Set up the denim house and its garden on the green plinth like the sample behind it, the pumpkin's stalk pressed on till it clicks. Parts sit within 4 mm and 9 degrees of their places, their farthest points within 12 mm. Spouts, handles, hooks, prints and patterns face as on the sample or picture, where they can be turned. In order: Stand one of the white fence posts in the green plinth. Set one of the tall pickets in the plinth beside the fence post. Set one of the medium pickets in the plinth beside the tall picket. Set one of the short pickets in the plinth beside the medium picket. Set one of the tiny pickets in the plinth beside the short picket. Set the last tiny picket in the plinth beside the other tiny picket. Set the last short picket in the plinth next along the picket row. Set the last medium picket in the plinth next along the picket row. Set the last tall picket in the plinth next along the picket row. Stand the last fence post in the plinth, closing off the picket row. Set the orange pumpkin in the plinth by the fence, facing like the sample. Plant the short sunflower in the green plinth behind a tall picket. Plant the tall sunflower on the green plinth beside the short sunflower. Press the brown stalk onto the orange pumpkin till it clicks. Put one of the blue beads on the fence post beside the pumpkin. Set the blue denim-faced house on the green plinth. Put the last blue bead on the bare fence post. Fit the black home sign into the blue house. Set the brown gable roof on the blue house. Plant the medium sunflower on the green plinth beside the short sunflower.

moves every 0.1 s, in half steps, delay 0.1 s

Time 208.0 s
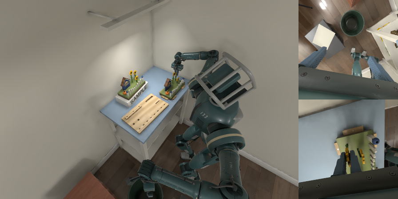C548 R561736544501600500579500439012e624662507 L494707292500600500493500600110e564641267

hold
R499502502
hold
hold
hold
R500500500
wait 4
R500500500500500500510
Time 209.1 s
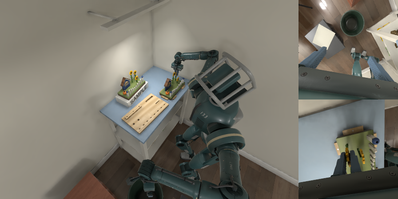C548 R561736544501600500579499439012e624662507 L494707292500600499492501600110e564641267

hold
hold
hold
R500494500
R500482500499500502500
R501462498
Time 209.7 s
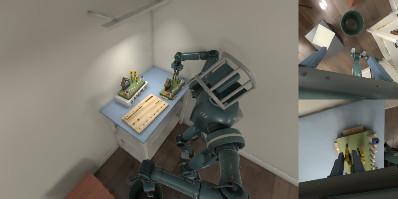C548 R561735544501600500579499439022e625662507 L494707292500600499493501600110e564641267

R503442499
R499430496500496500500
R493426487500488500500
R488432477500480500500e504492495
R486446471501470498500e501496498
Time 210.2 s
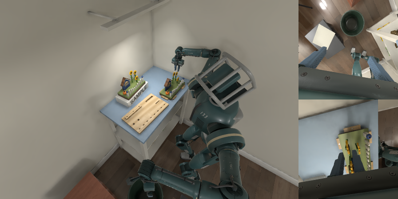C548 R561718542500600500583500444022e626658505 L494707292500600499492501600110e564641267

R483460466500466500540e500500500
R482470463500464500540
R482476465500462500540
R482480465500462500540
R482482463500462500540
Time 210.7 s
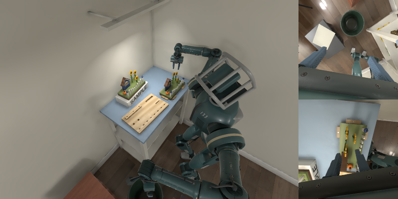C548 R556708533500600501596500474046e626658505 L494707292500600499493501600110e564641267

R484482464500462500540
R484484464498464499540
R482484465498464499540
R482484465500464500533
R482484463500462500500
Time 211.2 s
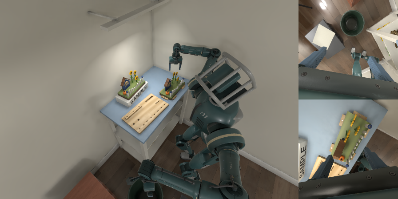C548 R551703523500600500600500508091e624658506 L494707292500600499493501600110e564641267

R482482463500462500500
R483482466500464500500
R483484466500464500500
R483486466500466500500e486490504
R485486468500468500500e487484502
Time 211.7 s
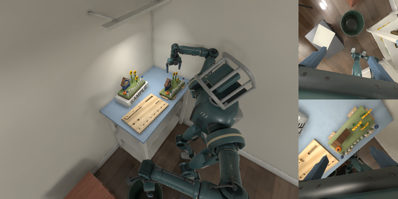C548 R546699513500600501591500542110e620658508 L494707292500600499493501600110e564641267

R486486471500470500500e487486502
R486486472500472500500e487482500
R487488475498474499500e488480498
R488490477498476499500e489492503
R490490478500478500500
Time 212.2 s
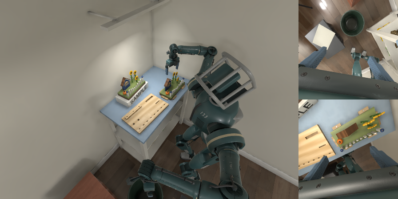C548 R543695505500600500576500564110e616654509 L494707292500600499493501600110e564641267

R491492481500480500500
R493492483500482500500e493494502
R493494487500486500500e494488498
R493494487500488500500e497486497
R495494490500490500500e497488497
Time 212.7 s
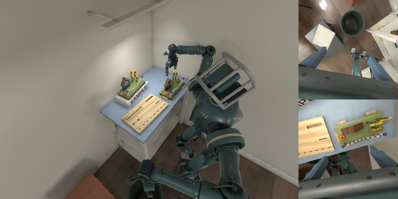C548 R540693501500600500565499576110e614653509 L494707292500600499492501600110e564641267

R496496492500494500500
R496498492499496502500
hold
hold
hold
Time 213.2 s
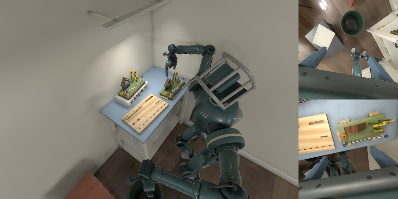C548 R539692499500600500561500579110e613652509 L494707292500600499493501600110e564641267

hold
hold
hold
hold
hold
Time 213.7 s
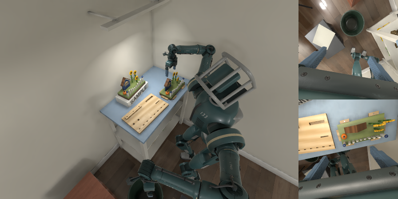C548 R539692499500600500561500579110e613652509 L494707292500600499493501600110e564641267

hold
hold
hold
hold
hold
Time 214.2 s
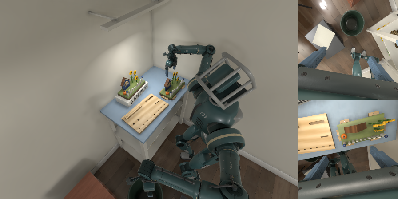C548 R539692499500600500561500579110e613652509 L494707292500600499493501600110e564641267

done
